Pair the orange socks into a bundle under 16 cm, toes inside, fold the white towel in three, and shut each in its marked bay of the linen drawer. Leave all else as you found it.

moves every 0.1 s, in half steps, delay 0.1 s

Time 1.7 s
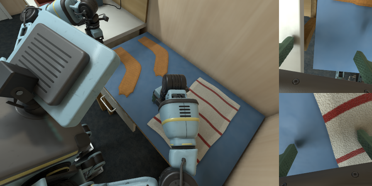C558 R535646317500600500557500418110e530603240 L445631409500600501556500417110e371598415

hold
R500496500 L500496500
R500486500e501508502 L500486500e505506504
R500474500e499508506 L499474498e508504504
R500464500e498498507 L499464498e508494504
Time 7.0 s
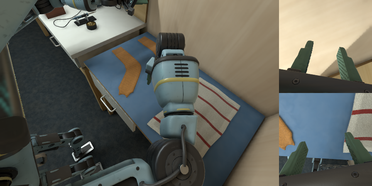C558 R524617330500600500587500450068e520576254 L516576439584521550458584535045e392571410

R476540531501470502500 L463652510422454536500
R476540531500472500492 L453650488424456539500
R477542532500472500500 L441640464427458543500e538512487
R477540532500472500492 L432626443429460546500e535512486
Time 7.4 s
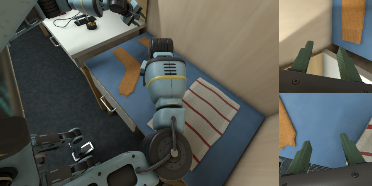C558 R519626337500600500596500471052e518580259 L507609441554570547436570470045e400574408

R476540531502470499500 L423610421430464550500e532516486
R478536527502472499500 L419592406434468552500e529520486
R486522518500484500500 L427562413446476548500
L440540430459484538500
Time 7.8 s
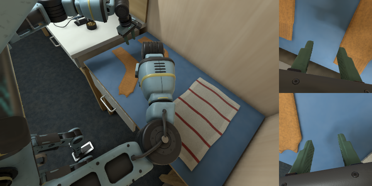C558 R514634343500600500600500491044e515584265 L491631423514598514432520429045e406577405

L466516461478492521500
L488506487493498508500
hold
hold
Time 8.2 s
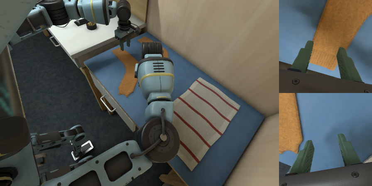C558 R514635344500600500600500492044e514585266 L485635416500600500435500424044e408580404

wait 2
B502502499
B510507497
B520514495
B530521492
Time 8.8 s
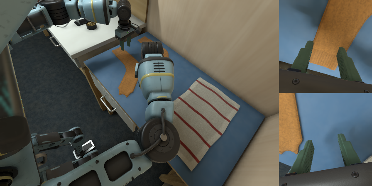C558 R515634345500600500600500491044e516585270 L486634418500600501434501425044e411580408

B538526490
B544530489
B546532488
B547532487
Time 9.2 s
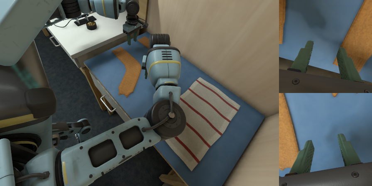C558 R525635361500600500599500488044e524585286 L499635435500600500432500427044e424580428

B545531488
B540528489
B532523491
B524516494
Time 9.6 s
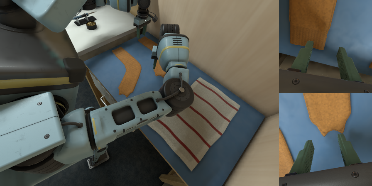C558 R536635377500600500599500485044e530585299 L512635451500600500430500429044e434580443

B514509497
hold
hold
hold
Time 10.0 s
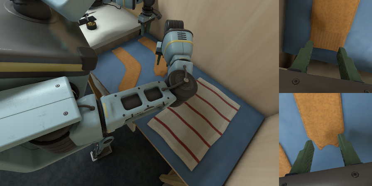C558 R540635383500600500599500483044e534585306 L517635458500600500429500430044e440580451

hold
hold
hold
hold
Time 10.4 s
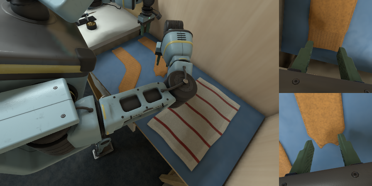C558 R540635382500600500599500484044e534585305 L517635457500600500429500430044e439580450

hold
hold
R501502501 L501502499
R503528516 L512528487
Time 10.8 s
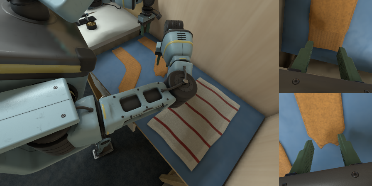C558 R540635382500600500599500484044e534585305 L517635457500600500429500430044e439580450

R504562534 L526562472
R502570530 L523570474
R502552514 L512554489
R501528501 L501530499
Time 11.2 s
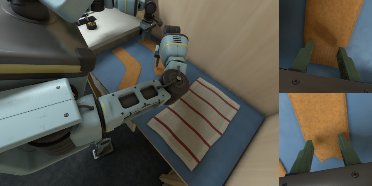C558 R541646387499600499599500483044e530590311 L521646453500600500429500430044e444586447

R499516501 L499516499
R500512500
R500510500500500500490 L499512499499500501490
R497508500 L497510497
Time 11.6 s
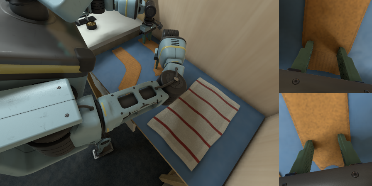C558 R540648388500600500599500483044e529591311 L521648453501600501429501430044e444586446

R497508500499500501490 L495510497499500501490
R497508500499500501490 L495508497499500501490
R494506500499500501490 L495508497501500501490
R493506501500500500490 L495508497501500501490
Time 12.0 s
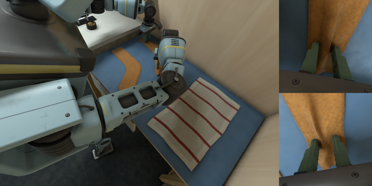C558 R540648388500600500599500484025e529591311 L520647452501600500429501430025e443586447

R493506501500500500490 L495506497499500501490
R496506501499500501493 L495506497499500501493
R496506501499500501494 L495508497499500501495
hold
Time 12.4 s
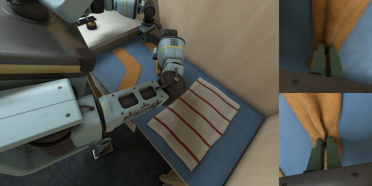C558 R539648388500600500599500483006e529591311 L520647451501600500429501430006e442586447

R497506500 L496508498
hold
hold
L497508500501500501490
hold
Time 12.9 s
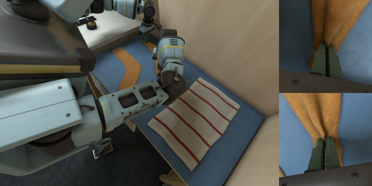C558 R538648388500600500599500483004e529591311 L519647451501600500429501430004e442587448

R488482492 L488484492
R473446481 L474448483
R465416472 L467416478
R461410468 L463410474
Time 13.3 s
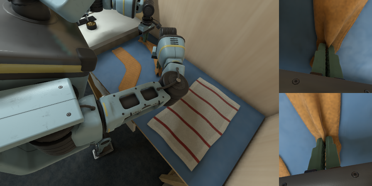C558 R535641386500600500599500483004e532588307 L516640449501600501429501430004e437583451

R455420465 L459422469499502501500
R449438460499502501500e517474471 L454438466499504501500e463470519
R439458452499506501500e516484467 L446458460499506501500e459478520
R428476446499510501500e516482464 L438476454499508501500e455490519
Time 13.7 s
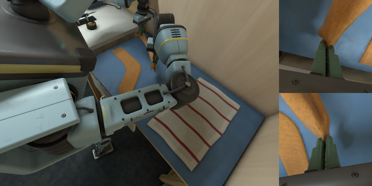C558 R525625377500600500598500482004e536583301 L507625442501600501428501431004e429577456

R426494443499510501500e514482464 L435494451499510501500e455500519
R426506443499510501500e512494468 L435506451500510500500e455504516
R432522448499508501500 L442520455500508500500
R444532458 L451532463
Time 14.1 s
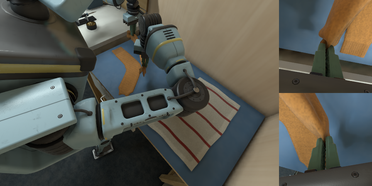C558 R509624365500600500597500475004e538582294 L493624431501600501423501436004e420577459

R454544466 L459542469
R459552469 L463552474
R462556469 L466556477
R464558471 L466556474
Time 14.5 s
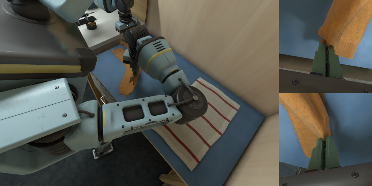C558 R499634358500600500597500474004e538589291 L484634425501600500423501437004e415582460

R462558472 L466556474
R462556472500500500540 L467556475499500501540
R472544477500500500540 L476546482499500501540
R488524489500500500538 L488524492500500500538
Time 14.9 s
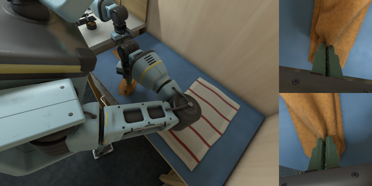C558 R491646352500600500597500474015e537596289 L477646420500600500423500437015e411588460

R499504499 L499504499e500494500
R501492501 L501494501
R510466494 L503468495
R524432482e517456477 L505432482500500500503
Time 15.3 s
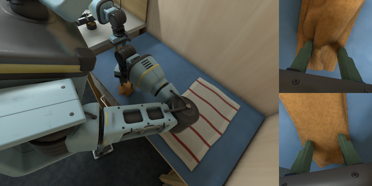C558 R490646351500600500597500474046e537595288 L476646419500600500423500437046e412586461

R548428479497490497500e519446470 L507428462500496500500
R574458488493474493500e513458472 L506456441503488500500
R595484499489464488500e510468478 L507482427503482500500
R605496503485460486503e508472482 L508494421503480500505
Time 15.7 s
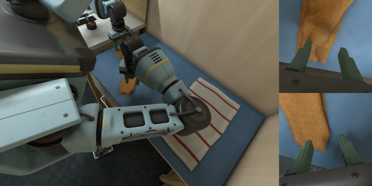C558 R503634348504600497599496487046e540585282 L478634409501600501426501432049e421583459

R612502503485458486500e505474488 L508500415503480500500
R613502504485458486500 L507502414504480499503
R615502503482458486500 L507502414503478497500
R615500503481458488500 L507502414501478499503e577504451
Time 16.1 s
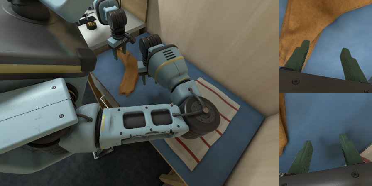C558 R527634349516598489597486518049e541580281 L479634391501600504438504422057e437585451

R615500503481458490500 L507502414501480499500e575502446
R616500504479460492500 L508500413501480499503
R614502506478460490500 L507502411501478499500
R614502508476460491503 L508502413501478499500
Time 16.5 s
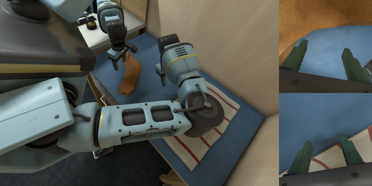C558 R549634349525595481588485545049e541577282 L481634374501600506449505414063e450585442

R614502511476460491500 L507502414503478497500e565498426
R613502512475462493500 L507502414503480497505e563474426
R613502512473462494500 L508500413503480497500e557474423
R614500514473464494500 L509500414501478499500e549490419
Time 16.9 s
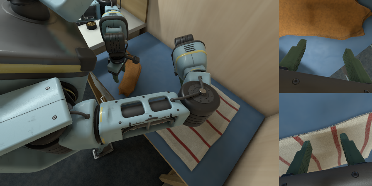C558 R573635351537589473571492570052e540575290 L482635355502600508464508407068e464584426

R584500511479472494500 L505502437501484499500
R538502507 L502502472
R507500505
hold
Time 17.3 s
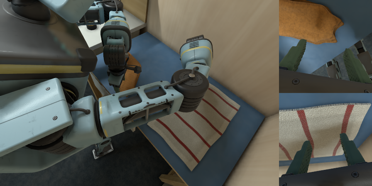C558 R591635352544584468556502583052e537576299 L483635342502599510474510404068e472583413

hold
L500500500
L504508499
L519536494
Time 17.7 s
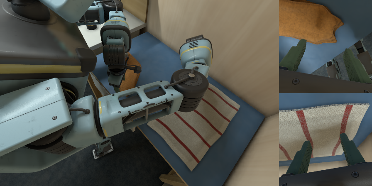C558 R590635353545584468556501583052e537576299 L483635342502600510474510404068e471583413

L530560489
L522558491
L507542496499500499500
L500524500
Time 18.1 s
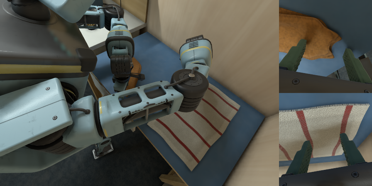C558 R590635353545584468556501583052e537576299 L488646341502600510474510404068e472588411

L500512503500500500487
L502504506
L504504510500500500479
L503504516
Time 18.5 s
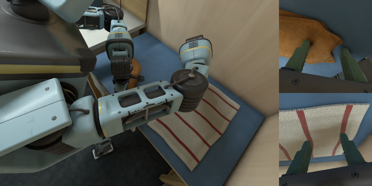C558 R590635353545584469556501583052e537576299 L488648341502600509474509404049e471590412

L502502514501500499486
L505502514
L502504511500500500490
L503504513500500500490
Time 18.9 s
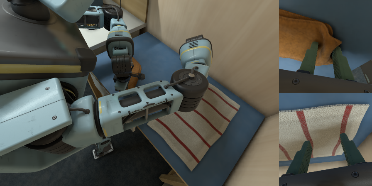C558 R590635353545584469556501583052e537576299 L489648344503600509474510404019e470590414

L502504511499500501491
L503504513501500501491
L501506510501500501495
L501506507
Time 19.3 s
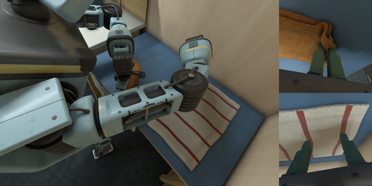C558 R590635353545584468556501583052e537576299 L489648346502600509474510404005e469589416

hold
hold
L500468524494494500500
L498438549490488501490
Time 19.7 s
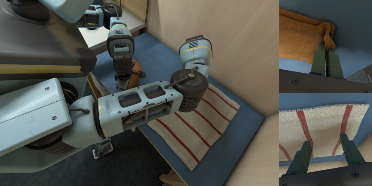C558 R590635353545584469556501583052e537576299 L489647347502600509474509404005e469589416

L496426562487484503500
L496430565487484503500
L500440569493478501500
L502452578499468501500
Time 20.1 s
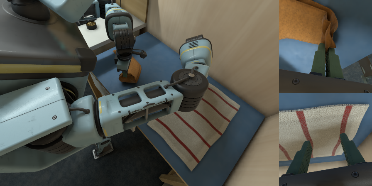C558 R590635353545584469556501583052e537576299 L489630362500600499488500401004e459583434

L502466587501464501500
L500478591500464500500e443480553
L496492592500466500500
L492508590500466500500
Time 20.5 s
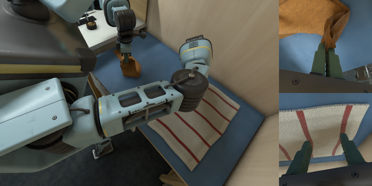C558 R590635353545584469556501583052e537576299 L489625379500600499512499401004e450579443

L488524586501468501500
L488532583501470501500
L489544572500474500500
L489554560501480499500
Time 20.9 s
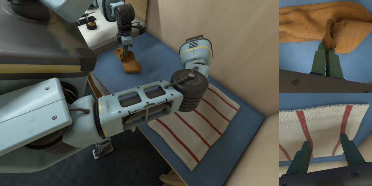C558 R590635353545584469556501583052e537576299 L487630398500600499534499406004e435581453

L493562546501484499500
L496562535500488500524e473520508
L494540527500494500500
L490512525500498500522
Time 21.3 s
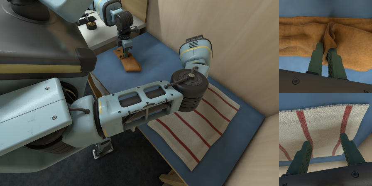C558 R590635353545584469556501583052e537576299 L485643407500600499544500410019e426587456

L481496530
L471488539
L459472544
L452458545500498500511
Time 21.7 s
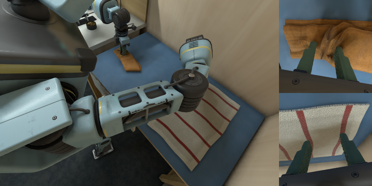C558 R590635353545584469556501583052e537576299 L479641416500600499544499410033e415585460

L452462537497488497500
L457476527492476494511
L462482523488470492500
L462484520489472494500
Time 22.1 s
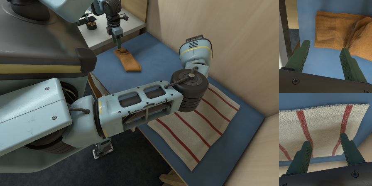C558 R590635353545584469556501583052e537576299 L470635422504600496554494416056e403582462

L477490513492482497500
hold
L500500500
hold
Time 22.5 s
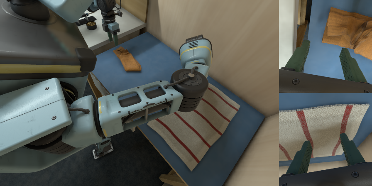C558 R590635353545584468556501583052e537576299 L466633424507599491563489423056e393581463

L504506502
L532536506
L556564512
L545568508
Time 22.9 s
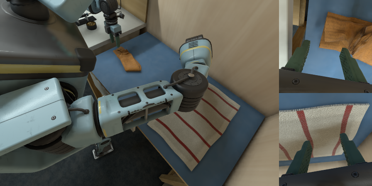C558 R590635353545584469556501583052e537576299 L471638425507599491563489423056e395582463

L517552504
L501528501501500499500
L500512500501500499489
L503504497
